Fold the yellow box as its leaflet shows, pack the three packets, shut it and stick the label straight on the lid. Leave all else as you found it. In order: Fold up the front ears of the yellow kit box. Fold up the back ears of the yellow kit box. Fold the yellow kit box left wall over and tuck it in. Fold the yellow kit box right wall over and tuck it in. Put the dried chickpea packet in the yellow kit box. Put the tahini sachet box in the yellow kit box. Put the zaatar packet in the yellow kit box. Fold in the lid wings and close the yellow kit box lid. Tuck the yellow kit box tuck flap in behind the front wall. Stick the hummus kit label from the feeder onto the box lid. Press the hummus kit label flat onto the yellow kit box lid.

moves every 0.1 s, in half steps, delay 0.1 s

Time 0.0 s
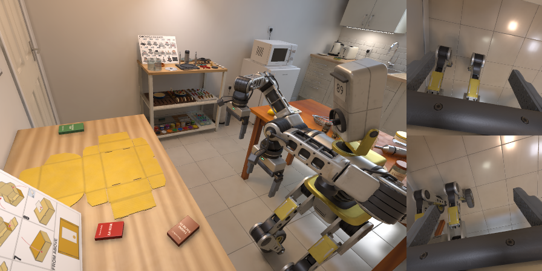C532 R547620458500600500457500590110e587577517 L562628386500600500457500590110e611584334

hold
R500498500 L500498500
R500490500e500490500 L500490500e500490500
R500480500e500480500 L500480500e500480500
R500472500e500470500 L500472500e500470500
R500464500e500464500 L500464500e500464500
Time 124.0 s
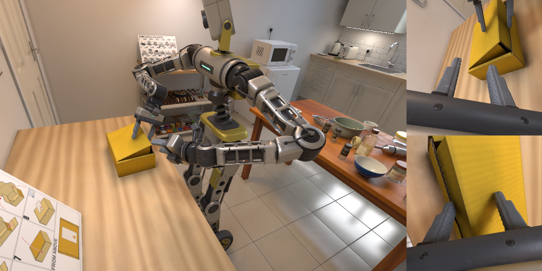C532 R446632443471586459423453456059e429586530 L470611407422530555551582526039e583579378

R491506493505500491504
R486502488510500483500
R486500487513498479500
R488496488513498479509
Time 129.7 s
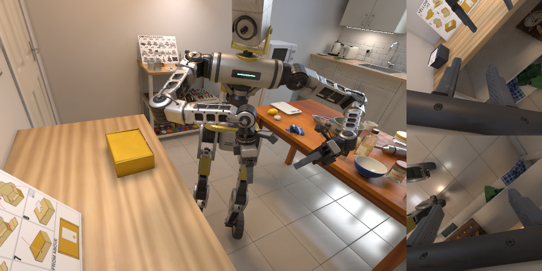C532 R555624392521598495500495400096e473581421 L597611393413531461503582558039e679578475

B541503578
B541503577
B540503575
B537503572
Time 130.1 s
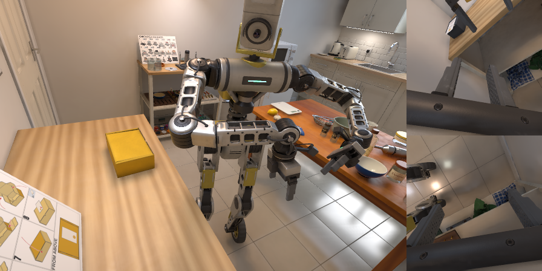C532 R581624377522598500524495403096e495581386 L622611389425531441489582557039e681578488

B535502567
B532502561
B528501554
B524501546
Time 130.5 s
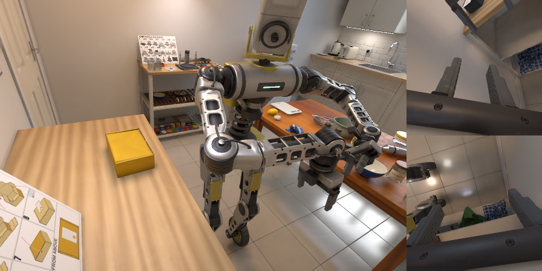C532 R605624370521598505543495410096e520581360 L642612390438531427478582553039e680578499

B520501537
R498500501 B515500528
B509500519
L497498499 B504500509
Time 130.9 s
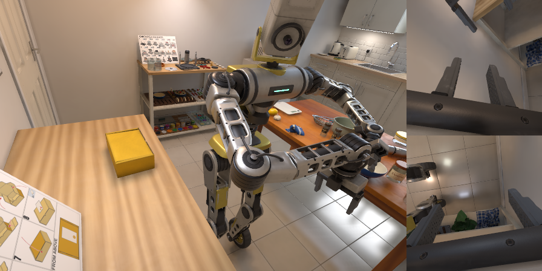C532 R618624368520598507553495415096e536581348 L653612392446530421472582551039e679578505

R498498501
hold
R499500498
hold
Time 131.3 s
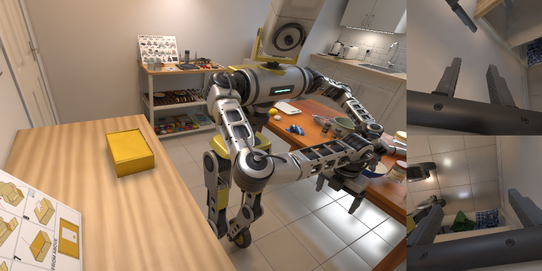C532 R618624368520598507553495416096e538581347 L653611392447531421472582550039e679579506

hold
R482498477494512500460
R463498453486526502460
R443496431477540503460
R429494413474550505474
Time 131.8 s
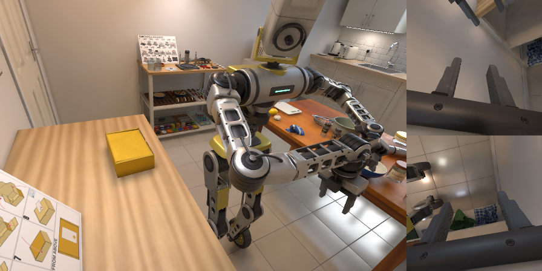C532 R614624363520598500545491411056e534580346 L654611392447530421472582550039e679579506

R422492403472556505500
R420492401469558504500
R416492403469558504500
R413492402470558506500
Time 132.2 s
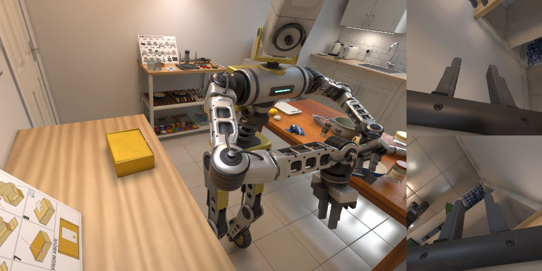C532 R598622342511595472506471405030e521577344 L654611392447530421472582550039e679579506

R413492402470558506500e462486498
R414490404468556507500e467486499
R415490406467556505500e477492501
R414490408469558504500e479496502
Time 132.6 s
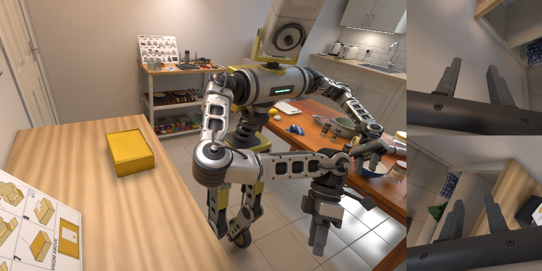C532 R578620321490586450468449420030e512575343 L654611392447530421472582550039e679579506

R412490409469558504500e486498502
R413488411470556506500e492500501
R417488416472554505500e500500500
R424490423474550505500e508500499
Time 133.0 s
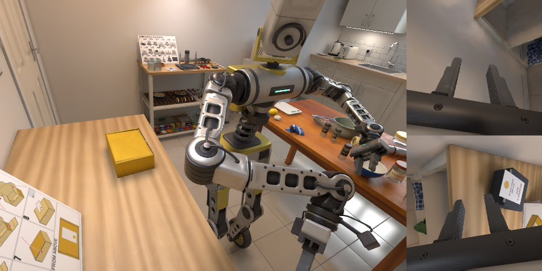C532 R559618300462572442442433455030e508574344 L654611392447531421472582550039e679579506

R440492440477540503500e510498498
R461494458484526503500
R481498480492512501500
R495500493498504501500
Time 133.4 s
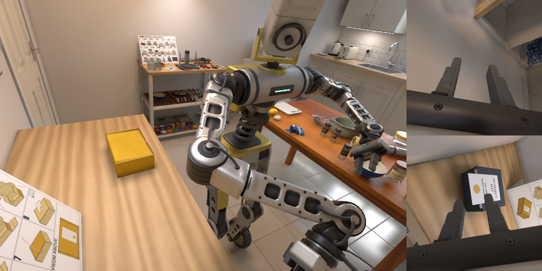C532 R545616287443561446434426486030e510574343 L654611392447531421472582550039e679579506

hold
R503500501
hold
hold
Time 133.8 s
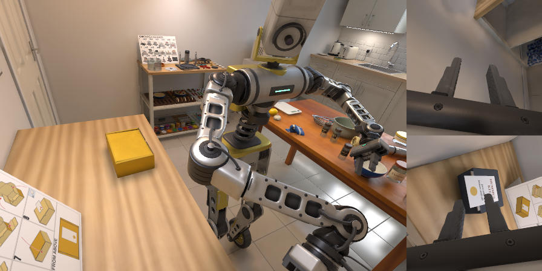C532 R544616286441560446434426488030e510574343 L654611392447531421472582550039e679579506

R495518493494496518500
R489536485489490535500
R488548481486488545500
R487552479484488550500
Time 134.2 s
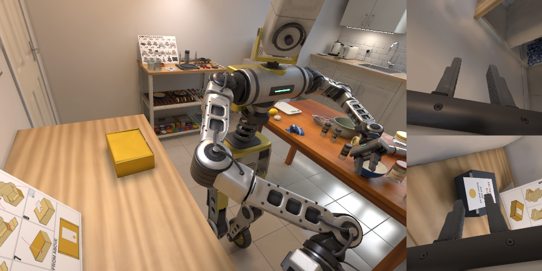C532 R543620285436550442445417489030e513577344 L654611392447530421472582550039e679579506

R485550480483486553500
R484542483485486547500
R479530487491492530500
R475518491496498512500
